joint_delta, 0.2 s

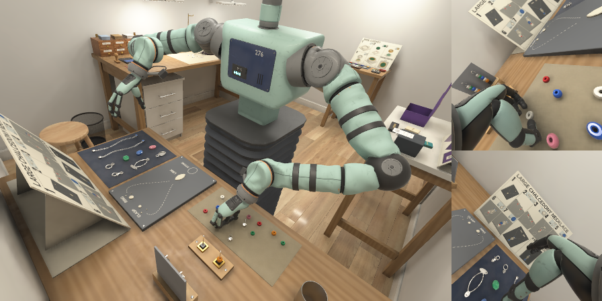R joints 43 66 -37 136 80 -107 103, 414 -216 219, 0 0 -100, 100 0 0, 81, tips 13 -10 103, 18 89 104, 3 90 105. L joints 27 62 -65 121 28 -64 86, 368 209 1, 0 0 -100, -97 25 0, 14, tips 14 -21 90, 14 -58 92, 5 -36 63. Torso joints 302. Base. Camera 727 472 582, -63 -52 -57, -69 72 10

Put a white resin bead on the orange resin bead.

Rt500500500 L497496499494493504499501t500500500i500500500m500500499
